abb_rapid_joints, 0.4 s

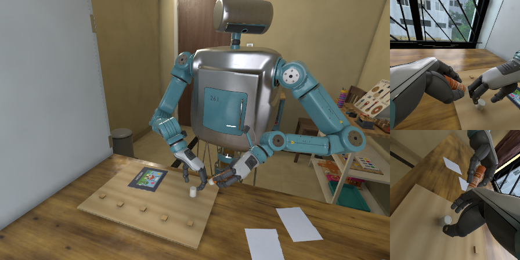R joints 36 12 -47 99 51 -78 -34, 400 22 826, 0 0 -100, 7 100 0, 45, tips 15 17 124, 24 77 125, 6 77 125. L joints 4 49 -35 134 9 -45 94, 399 121 887, 18 -72 -67, -97 -25 0, 15, tips 15 -30 124, 24 -60 125, 6 -61 125. Torso joints 309. Base. Camera 925 339 1299, -79 -48 -39, -53 85 3
T_ROB_R: MoveAbsJ [35.8,12.2,-46.6,98.7,50.9,-78.2,-33.6], vmax, fine, tool0;
T_ROB_R: g_MoveTo 45.0;
T_ROB_R: Set_thumb [15.3,16.8,124.5];
T_ROB_R: Set_index [23.5,76.8,125.2];
T_ROB_R: Set_middle [6.3,76.7,125.3];
T_ROB_L: MoveAbsJ [4.4,49.1,-34.7,134.0,8.9,-44.7,94.4], vmax, fine, tool0;
T_ROB_L: g_MoveTo 15.5;
T_ROB_L: Set_thumb [14.8,-30.0,123.9];
T_ROB_L: Set_index [24.2,-59.9,125.0];
T_ROB_L: Set_middle [5.5,-61.0,125.2];
Set_torso [308.9];
Set_base [0.0,0.0,0.0];

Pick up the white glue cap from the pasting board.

T_ROB_R: MoveAbsJ [34.1,12.2,-47.4,95.1,50.2,-74.4,-36.7], vmax, fine, tool0;
T_ROB_R: g_MoveTo 31.9;
T_ROB_R: Set_thumb [15.3,23.8,124.0];
T_ROB_R: Set_index [23.5,73.7,125.2];
T_ROB_R: Set_middle [6.3,73.2,124.8];
T_ROB_L: g_MoveTo 0.8;
T_ROB_L: Set_thumb [16.6,-53.0,115.9];
T_ROB_L: Set_index [21.5,-48.2,121.4];
T_ROB_L: Set_middle [5.7,-49.4,120.2];
Set_base [0.0,-0.2,0.0];
